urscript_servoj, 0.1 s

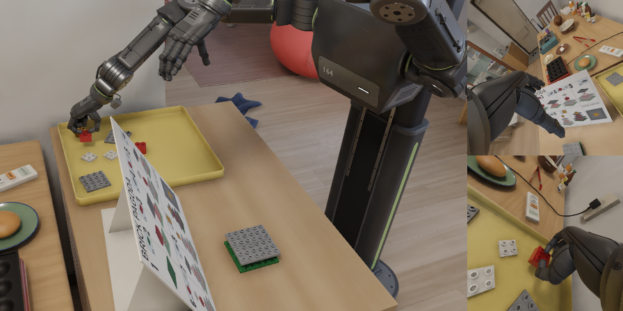R joints 86 53 -122 63 68 -31 59, 624 -471 47, 0 0 -100, 91 -42 0, 7, tips 14 25 90, 15 52 91, 6 36 58, -8 35 51, -18 33 47. L joints 133 2 -115 76 -77 67 -110, 565 -64 412, 0 0 -100, -100 0 0, 81, tips 13 10 103, 18 -89 104, 3 -90 105, -11 -90 102, -24 -88 86. Torso joints 683. Base. Camera 1047 652 828, -53 -61 -58, -79 61 8
servoj([1.5017, 0.9173, -2.1248, 1.0921, 1.1799, -0.5379, 1.0302]) # right
rq_move(233) # right
set_thumb([0.014, 0.025, 0.090]) # right
set_index([0.015, 0.052, 0.091]) # right
set_middle([0.006, 0.036, 0.058]) # right
set_ring([-0.008, 0.035, 0.051]) # right
set_little([-0.018, 0.033, 0.047]) # right
servoj([2.3184, 0.0377, -2.0129, 1.3206, -1.3506, 1.1772, -1.9248]) # left
rq_move(0) # left
set_thumb([0.013, 0.010, 0.103]) # left
set_index([0.018, -0.089, 0.104]) # left
set_middle([0.003, -0.090, 0.105]) # left
set_ring([-0.011, -0.090, 0.102]) # left
set_little([-0.024, -0.088, 0.086]) # left
set_torso([0.683])
set_base([0.000, 0.000, 0.0000])

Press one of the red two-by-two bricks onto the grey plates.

servoj([1.5809, 1.0219, -2.1408, 1.4041, 0.9327, -0.6648, 1.2816]) # right
rq_move(244) # right
set_thumb([0.014, 0.027, 0.089]) # right
set_index([0.015, 0.050, 0.090]) # right
set_ring([-0.008, 0.034, 0.051]) # right
set_little([-0.018, 0.033, 0.046]) # right
